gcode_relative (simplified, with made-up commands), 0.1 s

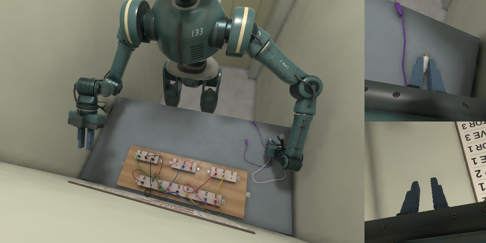R 577 -254 324, 82 0 -57, 0 100 0, 22. L 289 493 16, -67 -11 -73, -17 99 1, 9. Base. Camera 672 170 906, -41 -16 -90, -24 97 -6

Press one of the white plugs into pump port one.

T2 G91 G1 X-0.6 Y-5.9 Z9.5 A-0.3 B-0.2 C0.0 S0.4
